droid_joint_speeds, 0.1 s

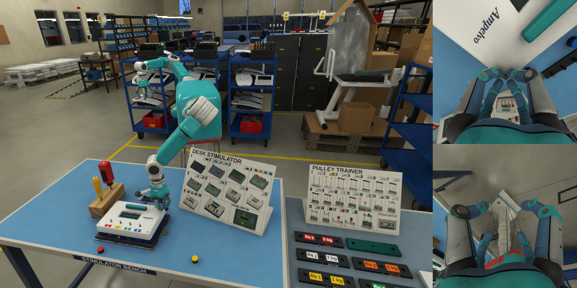R joints 110 93 -93 119 -66 89 45, 359 -360 322, -1 0 -100, -100 -1 1, 72, tips 0 -43 123, 43 0 123, 0 43 123, -43 0 123. L joints 51 117 -95 114 -80 44 -19, 218 594 80, -1 -1 -100, 93 -36 0, 14, tips 0 14 123, 13 0 123, 0 -13 123, -14 0 123. Torso joints 554. Base. Camera 82 1439 800, -12 -88 -45, -99 15 -2

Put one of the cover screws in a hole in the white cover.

[0.00, 0.00, 0.00, 0.00, 0.00, 0.00, -0.01, 0.43, 0.000, 0.000, 0.000, 0.000, 0.000, 0.000, 0.000, 0.000, 0.000, 0.000, 0.000, 0.000, 0.05, 0.06, 0.11, 0.12, -0.04, 0.14, 0.13, 0.88, 0.000, 0.000, 0.000, 0.000, 0.000, 0.000, 0.000, 0.000, 0.000, 0.000, 0.000, 0.000, 0.000, 0.000, 0.000, 0.00]
